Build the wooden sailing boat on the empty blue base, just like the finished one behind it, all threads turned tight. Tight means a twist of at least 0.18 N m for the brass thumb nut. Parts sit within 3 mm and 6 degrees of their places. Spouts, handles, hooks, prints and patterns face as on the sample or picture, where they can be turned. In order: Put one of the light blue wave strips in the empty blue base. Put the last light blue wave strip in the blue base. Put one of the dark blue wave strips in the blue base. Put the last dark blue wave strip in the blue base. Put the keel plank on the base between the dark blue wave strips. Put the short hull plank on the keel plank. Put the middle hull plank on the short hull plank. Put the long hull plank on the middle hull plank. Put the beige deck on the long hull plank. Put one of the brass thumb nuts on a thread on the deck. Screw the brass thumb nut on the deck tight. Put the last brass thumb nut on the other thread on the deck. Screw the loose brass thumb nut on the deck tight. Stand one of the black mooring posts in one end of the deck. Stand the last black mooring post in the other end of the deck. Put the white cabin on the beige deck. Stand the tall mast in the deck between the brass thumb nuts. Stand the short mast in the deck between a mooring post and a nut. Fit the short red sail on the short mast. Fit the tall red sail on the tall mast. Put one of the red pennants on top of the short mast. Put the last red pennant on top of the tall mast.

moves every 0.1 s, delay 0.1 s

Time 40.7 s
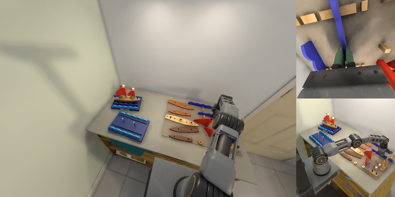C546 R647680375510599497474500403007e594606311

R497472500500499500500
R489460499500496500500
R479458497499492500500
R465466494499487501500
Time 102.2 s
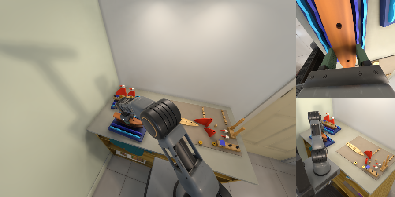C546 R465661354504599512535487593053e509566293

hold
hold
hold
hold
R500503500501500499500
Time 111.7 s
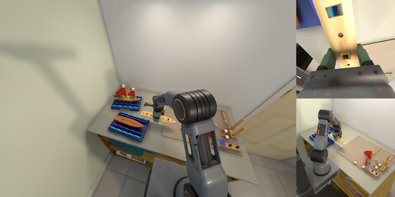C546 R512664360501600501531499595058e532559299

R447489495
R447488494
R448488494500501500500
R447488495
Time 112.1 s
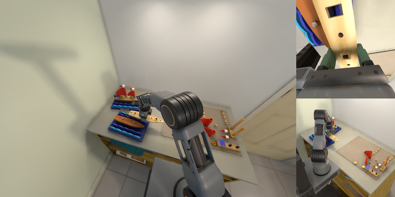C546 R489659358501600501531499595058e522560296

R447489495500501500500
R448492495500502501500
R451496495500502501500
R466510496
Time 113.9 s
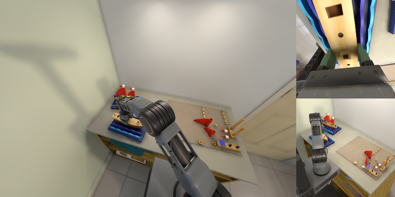C546 R461665355500600500534499594058e507572298

R501504500
hold
R500500500
hold
hold
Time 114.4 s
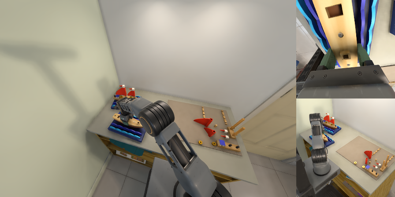C546 R462667355500600501534499594058e507573299

R500502500
R501505500
R500504500
hold
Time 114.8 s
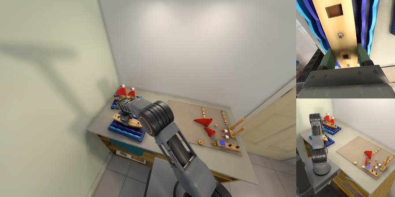C546 R462668355500600500534500594058e507574299

R500501500500500500500
hold
R500501500500500500511
hold
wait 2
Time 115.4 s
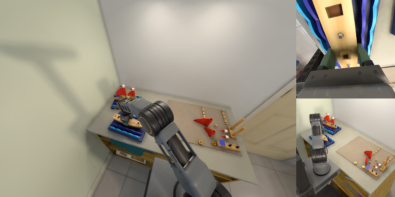C546 R461668355500600500534500594058e507574299

hold
hold
hold
hold
R501487500500500500472
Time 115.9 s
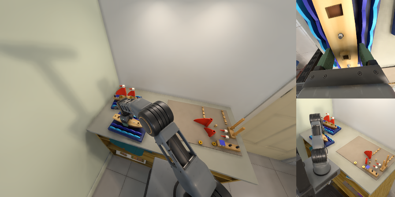C546 R461668355500600500534500594069e507574299

R504474499
R518471495
R534477491
R547488488
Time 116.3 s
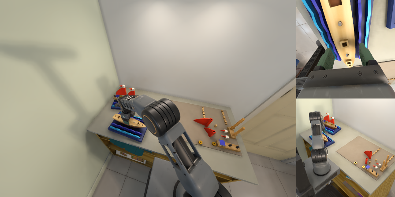C546 R467659354500600501534499594067e510568296

R552497486500501500500
R554501486500502500500
R554502486499502500500
R554502485499503499500
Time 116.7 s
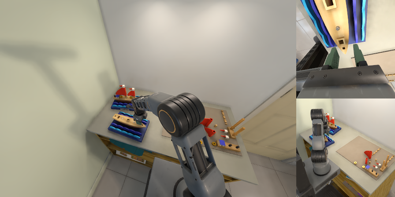C546 R492658347499600500536500593041e525554290

R554502486500504499500
R554502486500505499500
R554502486500505500500
R554502486500506500500
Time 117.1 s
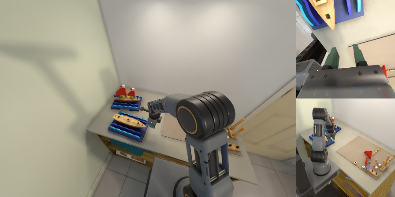C546 R516659341499600501543500590041e535548285

R554502486500507499500
R554502486499509499500
R553502486499510499500
R554502486500510499500
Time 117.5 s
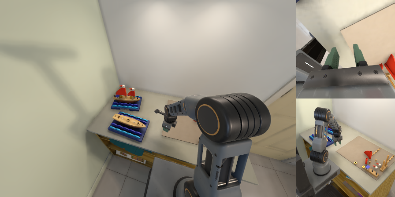C546 R539659334500600500554500584041e545545280

R554502486500510499500
R554502487500511500500
R554502487500512500500
R554501487500513499500
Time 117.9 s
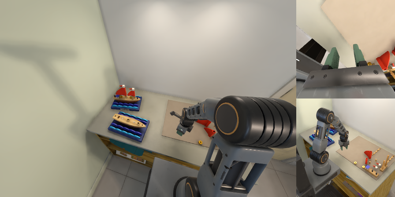C546 R563660328499600500567500574041e554543277

R554502487500513499500
R554505487500512499500
R552509487499511499500
R544519489499510499500
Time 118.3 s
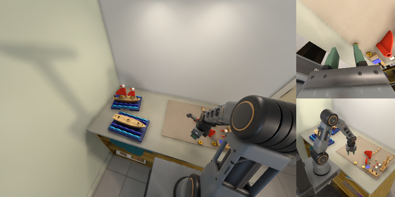C546 R586663322500600500579500561041e563545277

R534529493500507499500
R521534496500504499500
R510532499
R503520500
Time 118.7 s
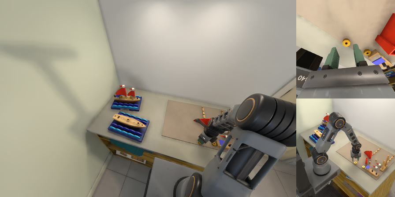C546 R595674320500600500583500555041e571550283

hold
hold
hold
hold
hold
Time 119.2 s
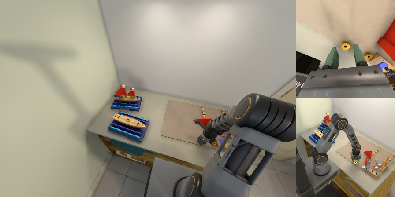C546 R596677320500600500583500555041e574553287

hold
R500508500
R500516500
R500518501
R500516500
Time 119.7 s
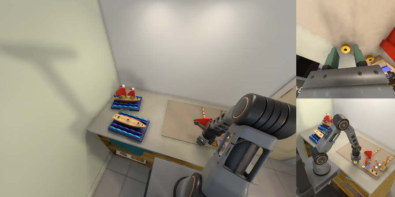C546 R596682320500600500583500555041e575555289

R500509500
R500503500
hold
R500500500500500500460
hold
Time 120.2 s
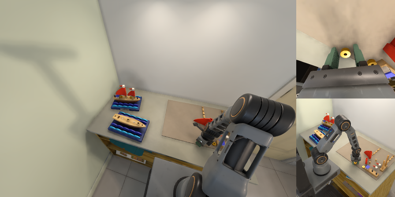C546 R596685320500600500583500555041e577558292

hold
hold
hold
hold
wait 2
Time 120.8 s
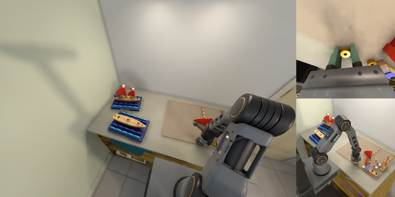C546 R596685320500600500583500555025e577558292

hold
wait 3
R498484500
R494468502500497500500
R482461504500489500500
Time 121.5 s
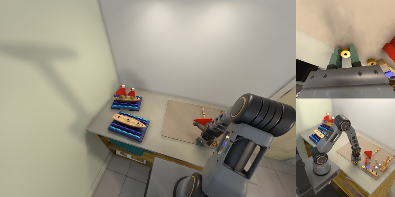C546 R595681320501600500583499556024e573553287

R470464508500481501500
R459474511500474501500
R452485513500470500500
R449492514500468500500
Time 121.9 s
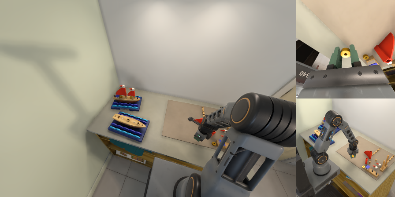C546 R581667324500600500562499579024e561546281

R448494514500466501500
R448495514500466501500
R448495514500466501500
R448495515500467501500
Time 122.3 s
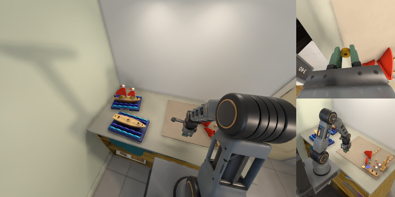C546 R561665329501600500523500597024e553545281

R448495515500468500500
R448495514500468500500
R448495514500468501500
R448495515500470501500
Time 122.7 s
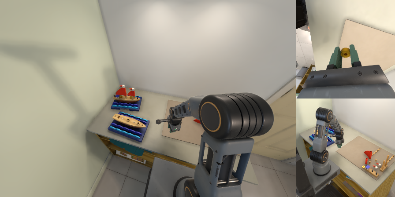C546 R536662336501600500468500595024e542546283

R448495515500471501500
R447495515500471501500
R447495515500472500500
R447495515500473500500
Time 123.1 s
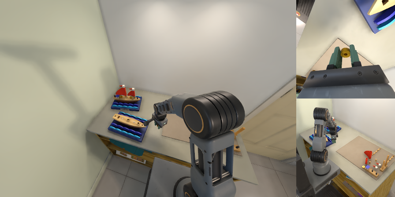C546 R513659342500600500431500572024e532550287

R448495515500474501500
R448495514500475501500
R448495514500476501500
R447495515500477500500
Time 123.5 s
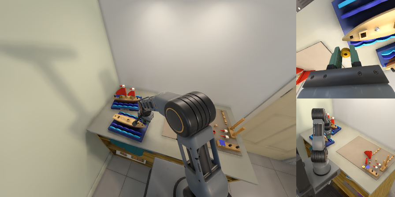C546 R490657348500600500409500541024e522556291

R448495515500477500500
R448495514500478501500
R449495514500479501500
R449498514500479501500
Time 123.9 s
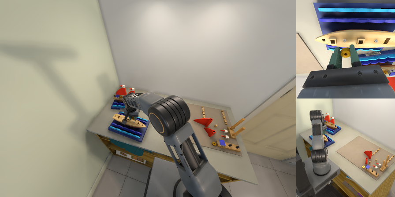C546 R467654354501600500400501508024e511566296

R453504513501481501500
R468515509501487500500
R484523505500494500500
R495517502500498501500
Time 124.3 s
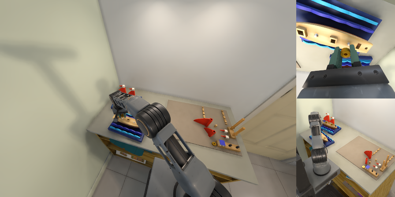C546 R451658359501600500401501484024e502579300

hold
R501500500
hold
hold
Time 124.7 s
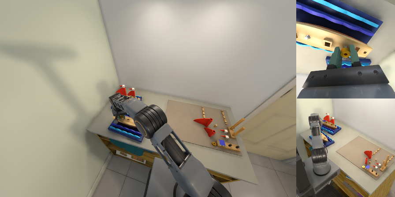C546 R450661359500600500401500483024e502580300

hold
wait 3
R500501500501500500500
R500504501502500500500
R500505501
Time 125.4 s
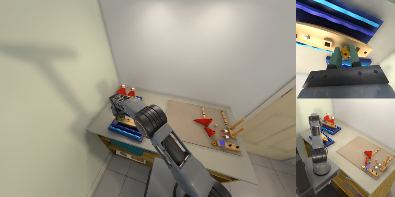C546 R450662359500600501401500483024e502580300

R500506500
hold
hold
hold
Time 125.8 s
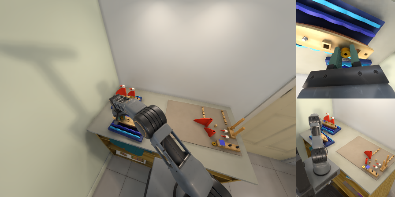C546 R450664359500600502401500483024e502581300

hold
hold
R500500501501523500500
R501500501501546500500
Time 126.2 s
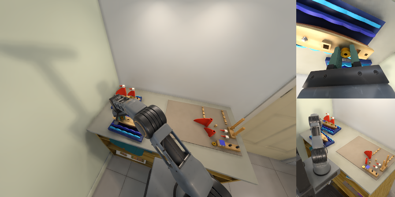C546 R450664359500600502400500496024e502581300

R501500501500554500500
R501500501500555500500
R501500501500556499500
R502500500500556499500
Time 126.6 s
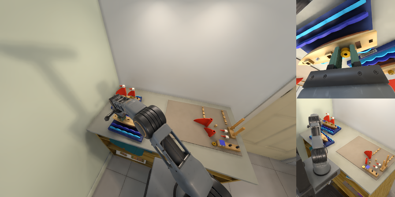C546 R450664359501600501429500571024e501582300

R502500500500556499500
R502500500500555499500
R502500499500555499500
R502500499499556499500
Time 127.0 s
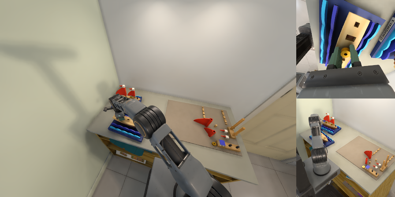C546 R450664359502600500504500600024e501582300

R502500499499556499500
R502500499499555499500
R501500498499555500500
R501500498499556500500
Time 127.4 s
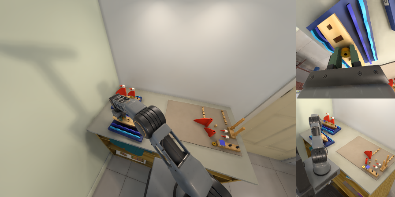C546 R450664359501600499577500564024e501582301

R501500498499556500500
R501500498499555500500
R500500498499555500500
R500500498499556500500
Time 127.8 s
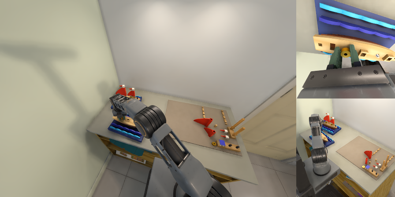C546 R450664359500600498599500486024e502582301

R500500498499556500500
R500500499499555500500
R499500499499555501500
R499500499500556501500
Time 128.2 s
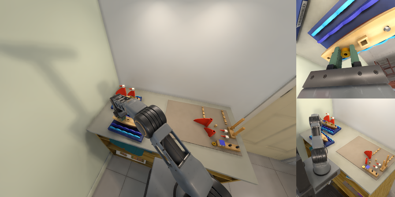C546 R450664359498600499556500417024e502581301

R499500499500556501500
R499500500500555501500
R499500500500555501500
R499500500500551501500
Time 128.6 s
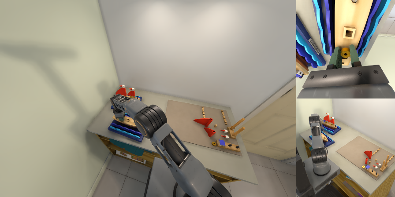C546 R450664359498600501476500403024e502581300

R499500500500532501500
R499500500500512501500
hold
hold
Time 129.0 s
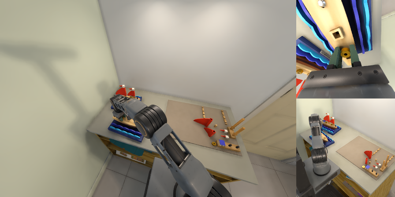C546 R450664359498600501449500414024e502581300

R499500500500499500510
hold
hold
R499500500500500501500
hold
